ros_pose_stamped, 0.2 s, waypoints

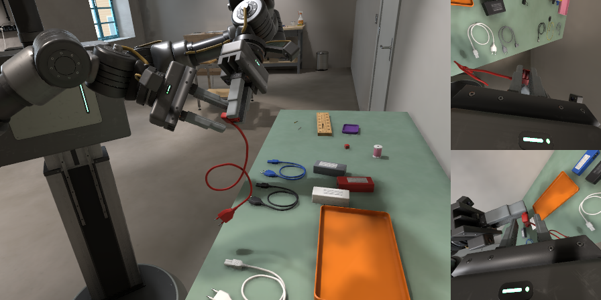R 543 292 1173, 38 80 -47, 38 -60 -70, 34. L 566 309 1179, 51 -52 -68, 27 -66 71, 15. Camera 1034 64 1355, -82 38 -42, 45 89 -8
right_pose: {position: {x: 0.5433, y: 0.2915, z: 1.1734}, orientation: {x: -0.852, y: -0.086, z: -0.269, w: 0.440}}
right_gripper: {position: 0.0342}
left_pose: {position: {x: 0.5664, y: 0.3093, z: 1.1793}, orientation: {x: 0.888, y: 0.228, z: 0.199, w: 0.347}}
left_gripper: {position: 0.0146}

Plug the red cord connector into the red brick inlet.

right_pose: {position: {x: 0.5433, y: 0.2918, z: 1.1733}, orientation: {x: -0.852, y: -0.086, z: -0.269, w: 0.440}}
right_gripper: {position: 0.0002}
left_pose: {position: {x: 0.5662, y: 0.3095, z: 1.1794}, orientation: {x: 0.888, y: 0.228, z: 0.198, w: 0.347}}
left_gripper: {position: 0.0000}
